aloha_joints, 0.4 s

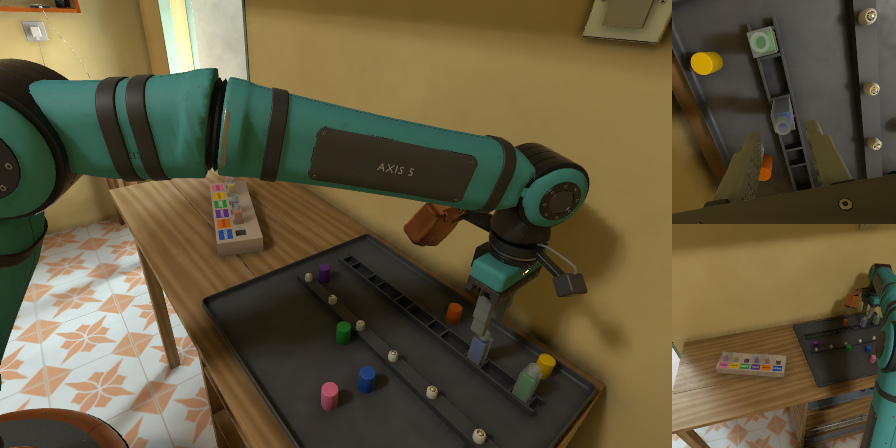R joints 34 25 76 0 79 -119, 757 -472 873, 0 0 -100, -100 10 0, 40. Camera 289 -605 1278, 60 61 -51, 73 -68 5
[0.597, 0.432, 1.328, 0.001, 1.377, -2.070, 0.37]

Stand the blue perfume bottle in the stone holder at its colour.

[0.596, 0.442, 1.377, 0.001, 1.319, -2.069, 0.37]
